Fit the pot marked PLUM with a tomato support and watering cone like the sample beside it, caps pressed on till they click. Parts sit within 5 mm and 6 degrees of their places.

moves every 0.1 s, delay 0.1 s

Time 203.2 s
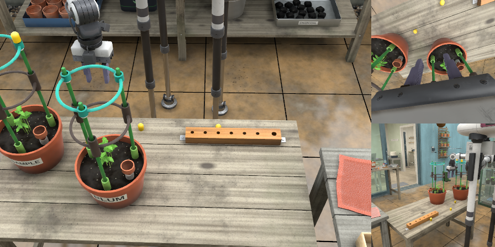C549 R425725485498599486599500484046e391666577

R484551505497513501500
R484550505497513501500
R483550505498513502500
R483550504498513502500e502527507
R483550504497513502500e504528506
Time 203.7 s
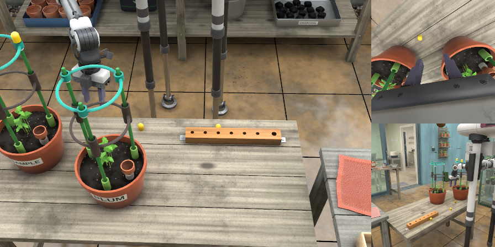C549 R417752488492598483592501461046e392680582

R482551504497513501500e505530507
R482551504497513501500e506530505
R483550504497513502500e507530504
R485547503498512502500e508530501
R487543501498509501500e508527499
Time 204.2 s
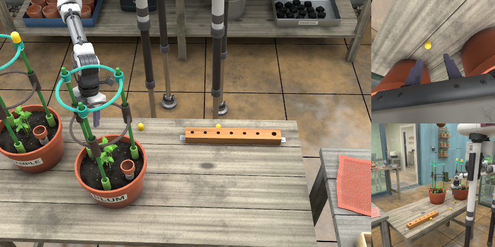C549 R408780489485597480580500440046e395697584

R491533499499505501500e506519497
R494522498e504512496
R498510498e502505497
R500503499e500501499
hold
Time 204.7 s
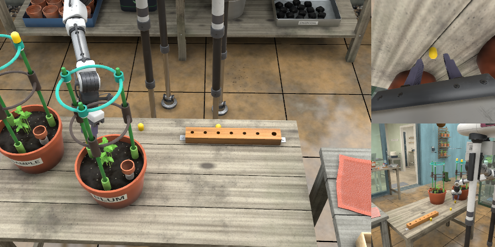C549 R404792489483597480576500435046e397703582

hold
hold
hold
R498506499
R497513497
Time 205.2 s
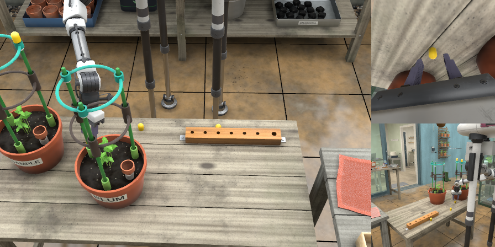C549 R404793488483597480576500435046e397703582

R497519496
R496521496
R497518497
R498513498
R499507499
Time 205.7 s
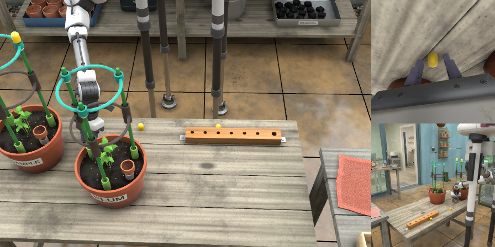C549 R402802487483597480576500435046e399708579

hold
hold
R499500500500500500464
hold
hold
hold
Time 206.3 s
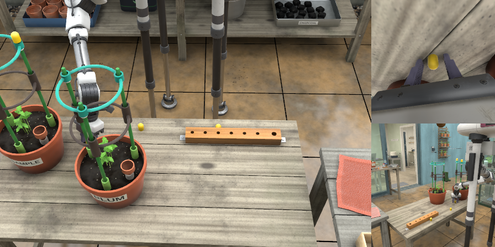C549 R402803486483597480576500435045e399709579

hold
hold
hold
hold
R500490500
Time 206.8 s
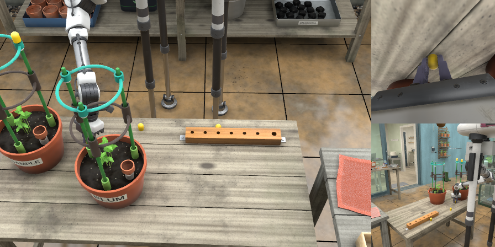C549 R402803486483597480576500435021e399709579

R500480500e495487503
R500471500e493483504
R501466499e493482505
R503459499e492478505
R503453498e492475504
